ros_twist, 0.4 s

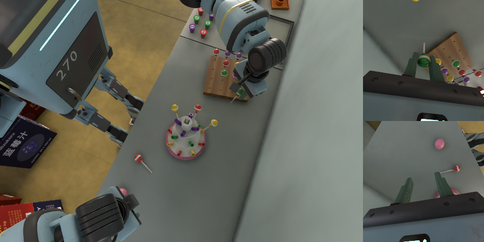R 411 -346 1008, 0 -1 -100, -87 49 0, 50. L 603 141 975, -5 -3 -100, -75 67 2, 25. Base. Camera 532 -232 1609, -13 29 -95, 93 37 -1

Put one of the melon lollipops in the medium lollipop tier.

right_twist: {linear: {x: 0.000, y: 0.000, z: 0.000}, angular: {x: 0.00, y: 0.00, z: 0.00}}
right_gripper: {position: 0.050}
left_twist: {linear: {x: -0.074, y: -0.203, z: 0.075}, angular: {x: -0.43, y: 0.46, z: 0.00}}
left_gripper: {position: 0.019}
cmd_vel: {linear: {x: 0.000, y: 0.000}, angular: {z: 0.000}}
